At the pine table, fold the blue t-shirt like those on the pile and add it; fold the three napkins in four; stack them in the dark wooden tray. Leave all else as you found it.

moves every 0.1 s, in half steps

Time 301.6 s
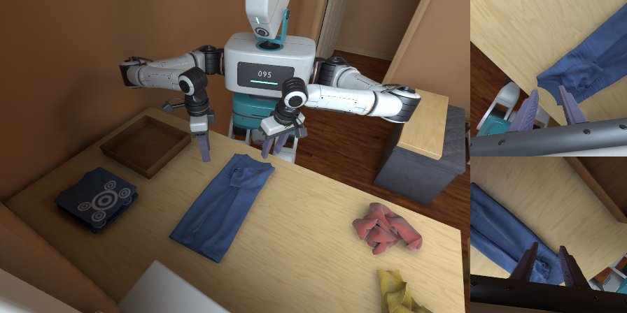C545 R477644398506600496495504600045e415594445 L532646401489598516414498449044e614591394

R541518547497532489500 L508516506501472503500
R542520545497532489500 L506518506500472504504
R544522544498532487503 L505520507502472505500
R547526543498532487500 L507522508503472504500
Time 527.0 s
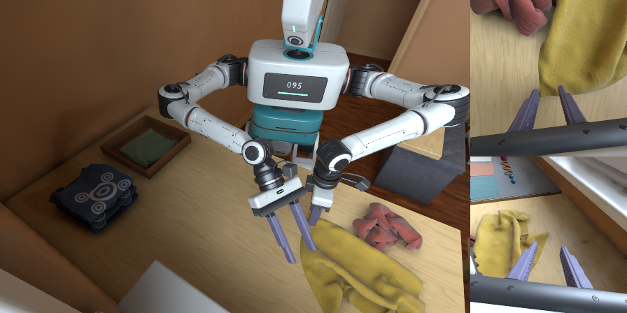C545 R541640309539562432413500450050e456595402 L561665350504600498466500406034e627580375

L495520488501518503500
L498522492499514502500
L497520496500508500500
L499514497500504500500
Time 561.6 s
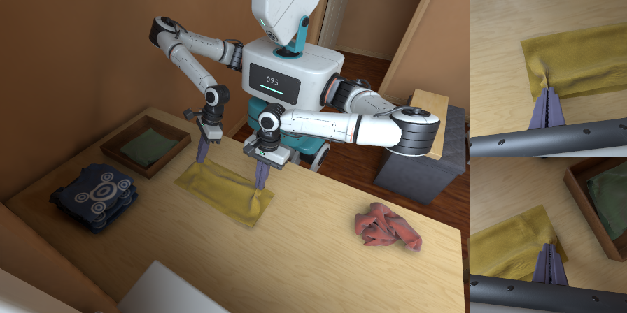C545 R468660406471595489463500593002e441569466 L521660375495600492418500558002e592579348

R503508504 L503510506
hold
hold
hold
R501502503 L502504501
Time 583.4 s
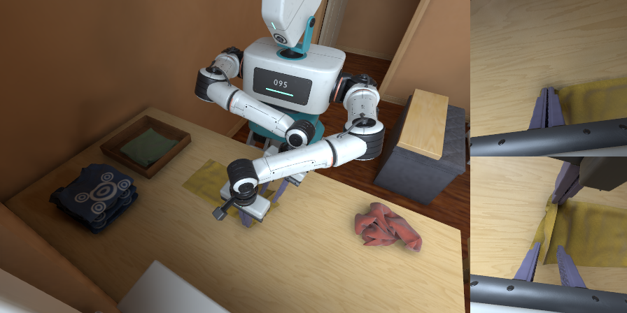C545 R528663368479598498421484559036e483587414 L510669346508599511419500558002e576592359

R500500500
hold
R501502498
R502506496 L503500499
R504512493501500498500
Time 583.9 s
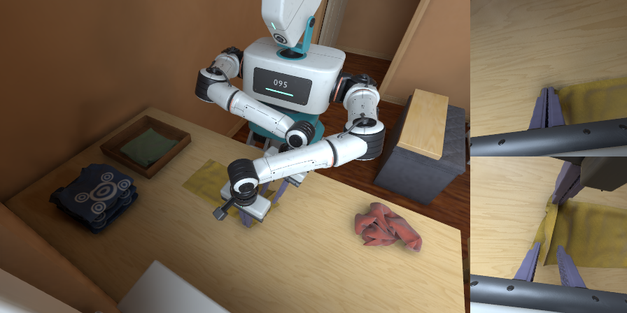C545 R529664367480598498421485559036e483587414 L510668346508599511419500558002e577592359

R506520492503500499500 L504500497
R504522493 L505500496
R502518496 L505502496
R500514500 L504502497
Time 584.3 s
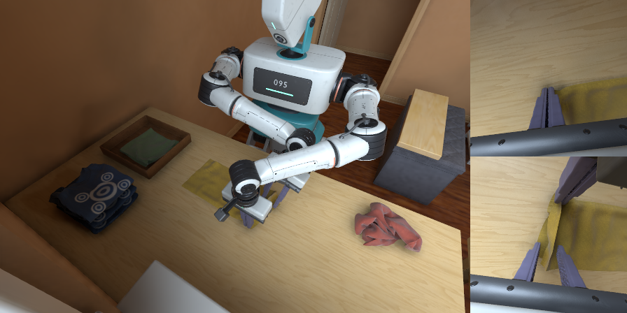C545 R529668366480598499421484559036e485590413 L511669345508599511419500558002e577592359

R500510500
R500506500 L503500499
hold
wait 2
R502504501
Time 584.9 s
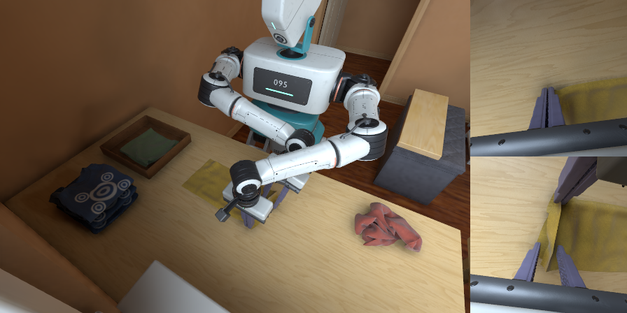C545 R529669366480598499421484559036e485591413 L512669345508599511419500558002e578592359

R504504505
R510504507
R513504509
R512504511
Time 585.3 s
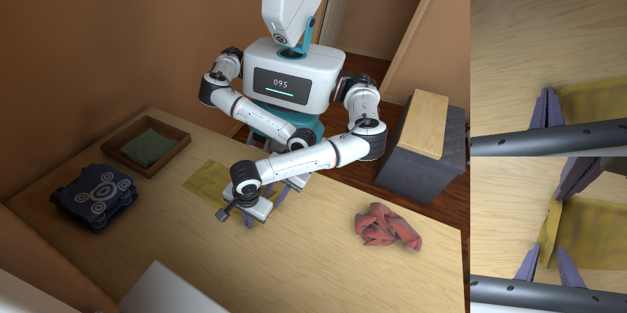C545 R531669367480598499421485559036e485591413 L512669345508599511419500558002e578592359

R511504513
R513504514
R514504512
R512504511
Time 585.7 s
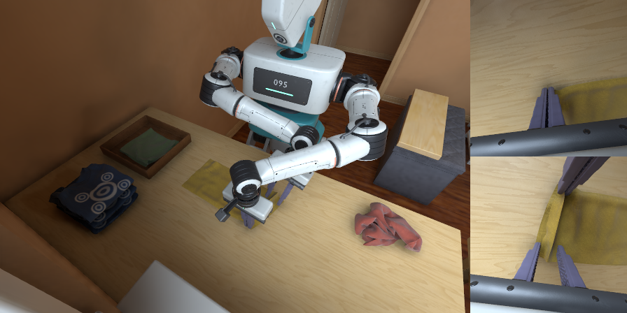C545 R533669369480598499421485559036e486590412 L512669345508599511419500558002e578592359

R509504509
R507504508
R506504506
hold
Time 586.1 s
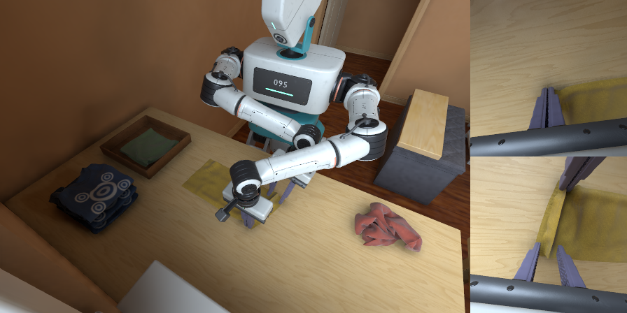C545 R535669370480598499421485559036e487590412 L512669345508599511419500558002e578592359

hold
hold
R501504503500500496500
R501506503498500495500
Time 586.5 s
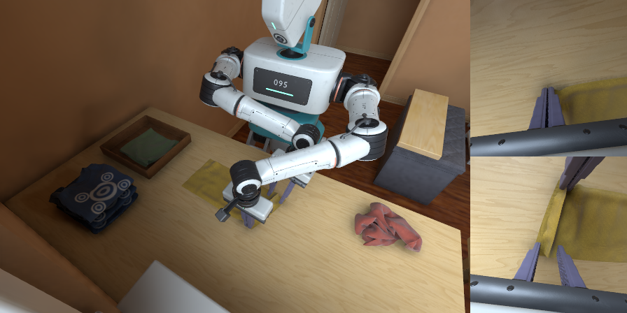C545 R535669371482598498421486559036e486590413 L512669345508599511419500558002e578592359

R501508503496498491500
R501508503493498487500
R501508503493498487500
R501508503495498488500
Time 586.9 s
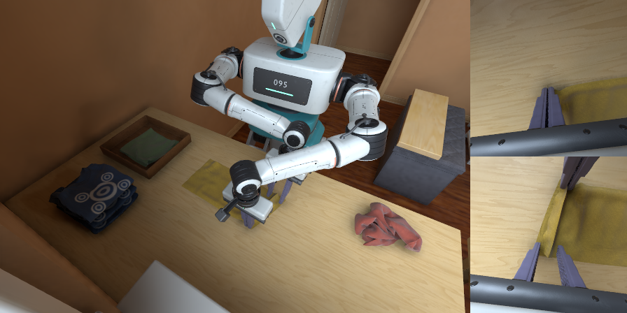C545 R535670371490599493419497559036e479591414 L512669345508599511419500558002e578592359

R501508503498498492500
R501508503498498495500
hold
hold
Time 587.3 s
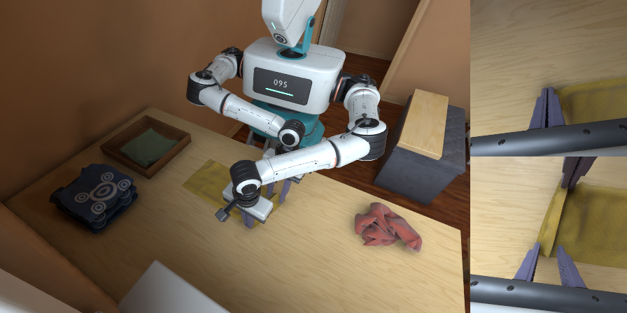C545 R535670371494599491419500558036e475591415 L512669345508599511419500558002e578592359

R499506502504500502492
R499506502503500504490
R498506504501502503490
R494506506
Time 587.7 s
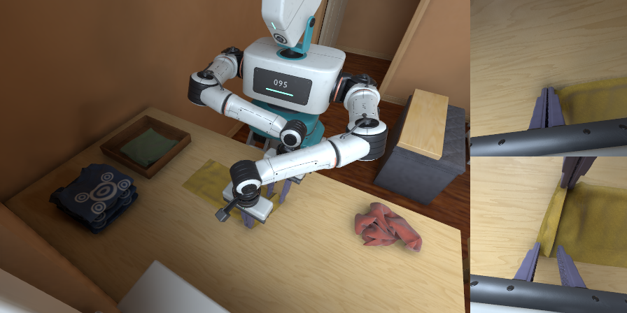C545 R535670371492599492419499559033e477591414 L512669345508599511419500558002e578592359

R492506507502500501500
R492506507502500501490
R492506507502500501490
R492508507502500501492
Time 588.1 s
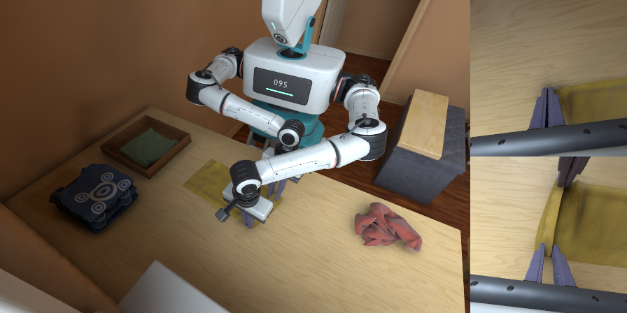C545 R534670372492599493419498559016e475591415 L512669345508599511419500558002e578592359

R490508506502500501492
R489506508500500500492
R493508505500500500495
hold
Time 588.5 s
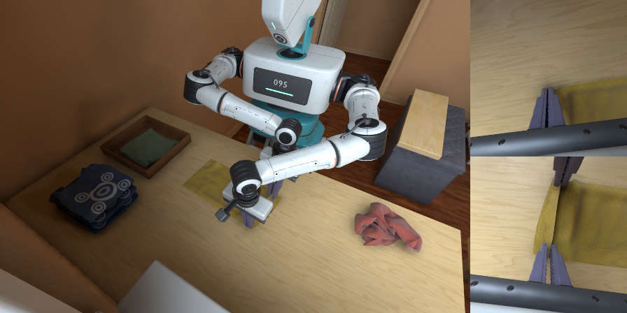C545 R532670373493599492419499559008e473591416 L512669345508599511419500558002e578592359

hold
hold
hold
hold
R496500503 L500496500
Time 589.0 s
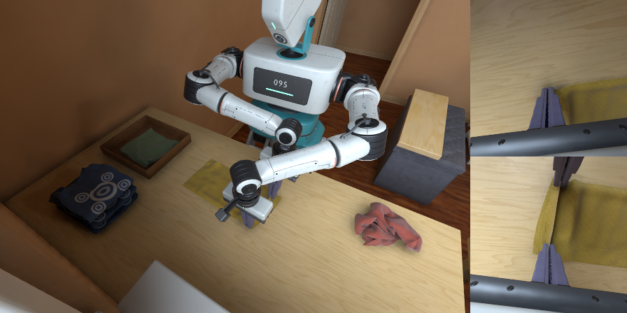C545 R532670373493599493419498559002e473591415 L512669345508599511419500558002e578592359

R495490502499500502500 L499490502499500502500
R495476502496500503500 L498480504496500503500
R494462503495500504500 L494470506496500503500
R492458507495500504500 L494466508497500505500
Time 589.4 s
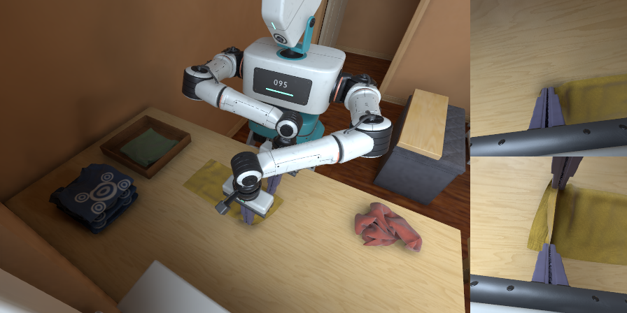C545 R531664374490599490419498559002e473587416 L511663346506599509419500558002e579590359

R490458506495500504500 L493466510497500505500
R487462507497500505500 L490464510497500505500
R486464509497500505500 L487462511500500504500
R488468510495500504500 L490468510500500504500
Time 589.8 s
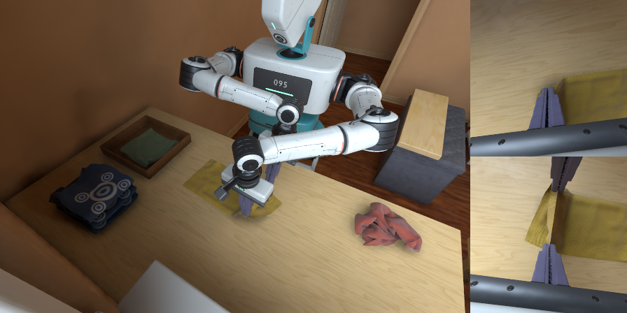C545 R528655375487598487419497559002e471582418 L509655349502600507419498558002e581586359

R490476510 L491476509498500504500
R492484507498500504500 L493482505
R494490503 L494488503499500502500
L496494503
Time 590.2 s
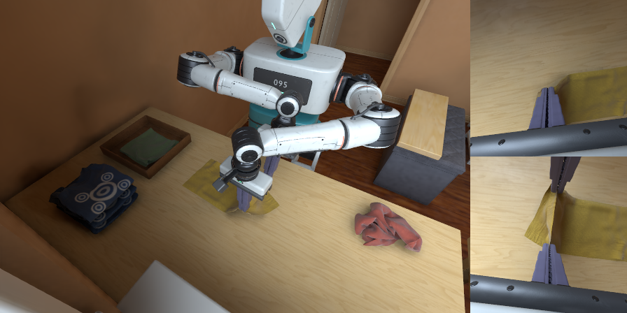C545 R526652377485598485419497559002e470579420 L507652350500600506419497558002e581583360

R500498500
hold
R500500500
hold
R502506496 L502506496
R504512493498500499500 L504512493501500498500
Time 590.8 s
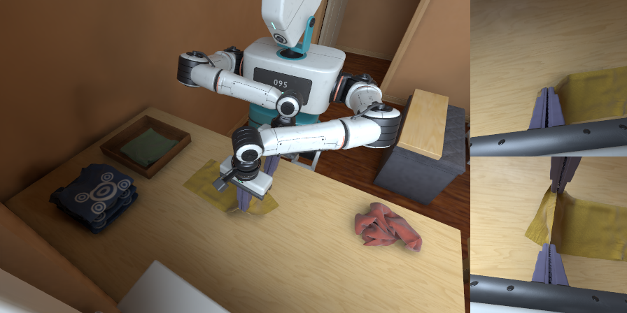C545 R527652376485598485419496559002e470579420 L507652350500600506419497558002e581583359

R507520488 L508522489
R508526484496498498500 L509530487499500497500
R511532483495498497500 L509534487498500495500
R508534486 L507534488
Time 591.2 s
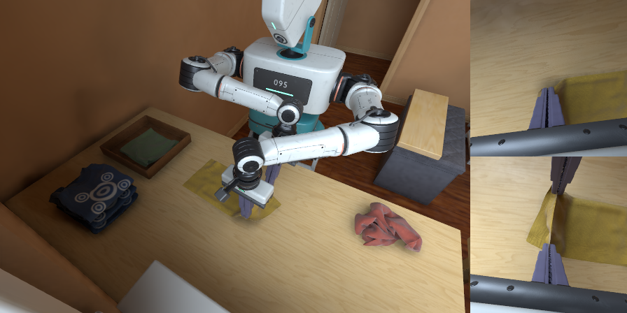C545 R528658373486598483419499558002e471582418 L509658347503600506419499558002e580586359

R507534488497500501500 L506536489499500497500
R506534489497500501500 L506536489501500498500
R505532491 L504530493
R501526494497500501500 L503526495
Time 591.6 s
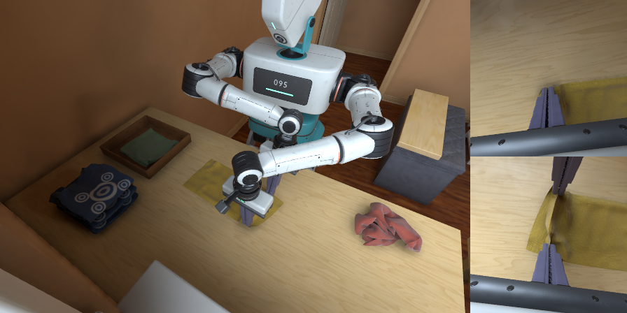C545 R530665371486597482419500558002e473586417 L510666345505600506419500558002e580591358

R502518496 L502518496501500498500
R503512499 L501512498
R501508498 L500508500
hold
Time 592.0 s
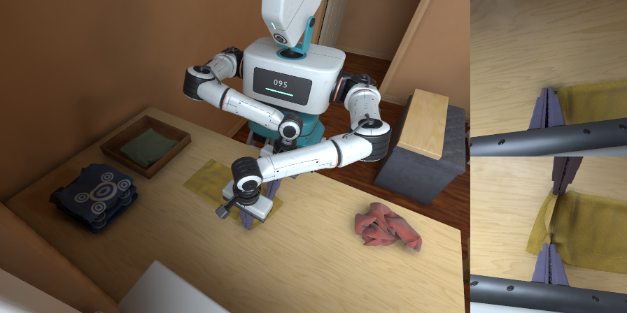C545 R530668370486597480419500558002e474587416 L510668344505600507419500558002e579592358

hold
hold
R497498501500500500505
R497498501500500500514
R500498500499500502500
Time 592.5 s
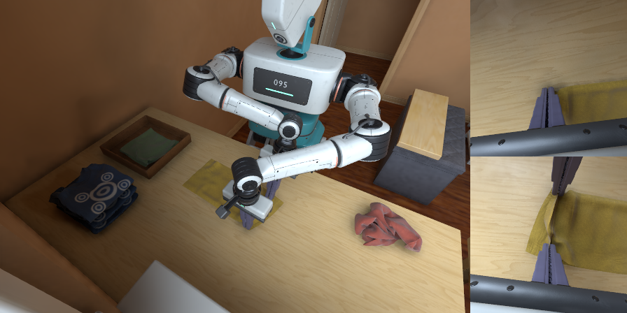C545 R530668370486597480419500558002e473587416 L510669344505600507419500558002e579592358

R500496500499500502526
R500492500498500504500
R501486498497502505510
R501480494497502510500
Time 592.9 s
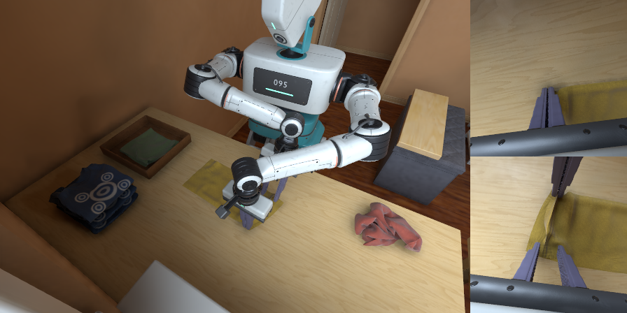C545 R530666370483596479419499559038e475586416 L510669344505600507419500558002e579592358

R499474488500502513500
R499480486500504516500
R496488486503506515500
R495492488504504514500
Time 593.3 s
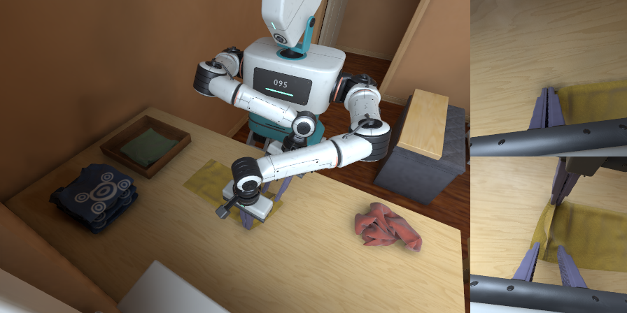C545 R530662367472594480422489561038e483583415 L511669344505600507419500558002e579592358

R494496490502502508500
R497500494500502504500
R499500497
hold
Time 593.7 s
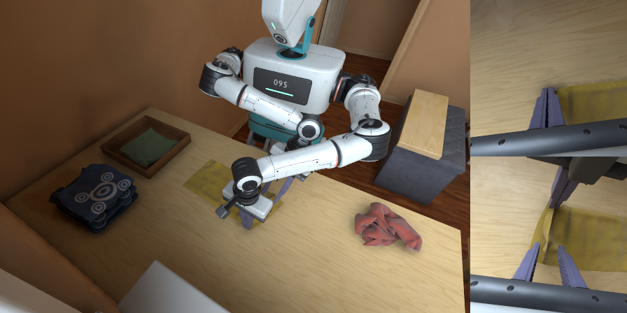C545 R529661366467593482423485562038e487583414 L510669344505600507419500558002e579592358

hold
R504502502500500500503
R508504502
R513510505
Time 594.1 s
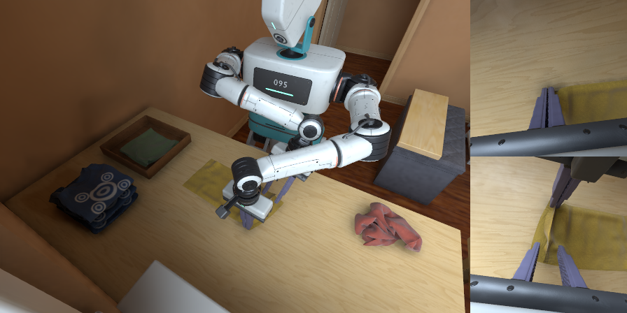C545 R530662366467593482423485562038e487583414 L510669344505600507419500558002e579592358

R517512507e509514496
R512508504500498500503e501526494 Le502494501
Re492534494
R500502500e491532495
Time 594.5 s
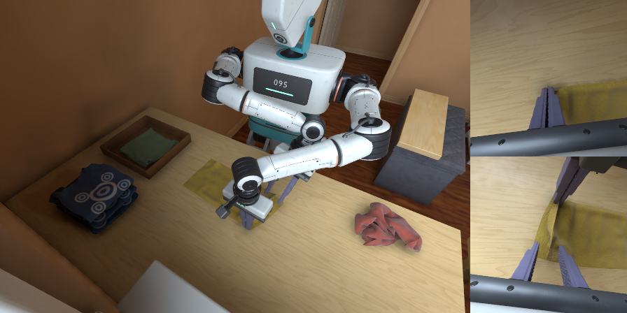C545 R532663367468593482423485562041e488588413 L510669344505600507419500558002e579591358

R502510501e497524496
R506516501
R506518501
R504518502
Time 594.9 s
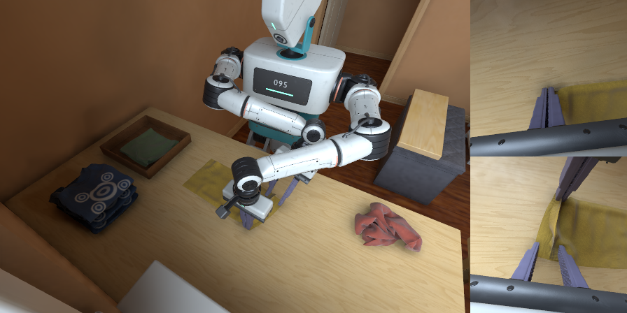C545 R533667367467593482423485562041e488592412 L511669344505600507419500558002e579592358

R502514501
R500510500
R500506500
hold
hold
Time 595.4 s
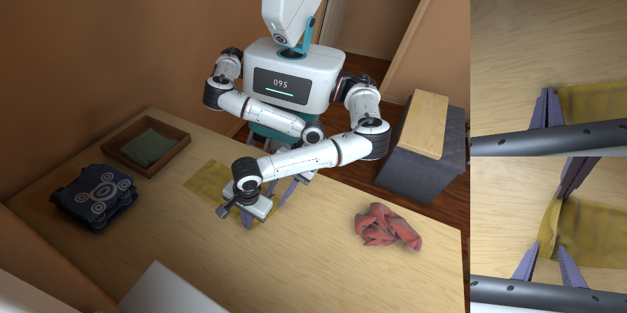C545 R533668367468593481423486562041e488593412 L510669344505600507419500558002e579592358

Re498512499
Re497534496
Re492548498
Re496552498 Le500500500
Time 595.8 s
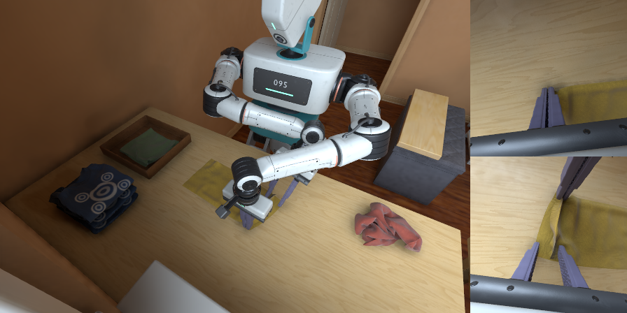C545 R533668367468593481423486562041e487599411 L510669345505600507419500558002e579592358

Re500550500
R501506503
R504506505e505498498
R507506508e508486498
